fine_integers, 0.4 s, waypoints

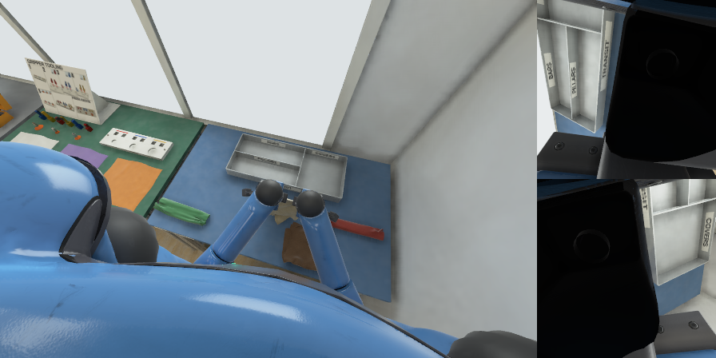R 432 -25 188, 41 1 -91, 91 0 41, 3. L 432 88 191, 41 0 -91, -91 0 -41, 6. Base. Camera 97 13 897, 49 15 -86, 29 -96 0
43161,-2499,18761,19944,19924,4282,304,43151,8815,19093,-19890,19871,-4202,581,0,0,0

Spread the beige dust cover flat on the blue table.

43014,-2136,18797,19920,19909,4201,610,43059,9216,19034,-19911,19875,-4275,478,1073,-4784,3
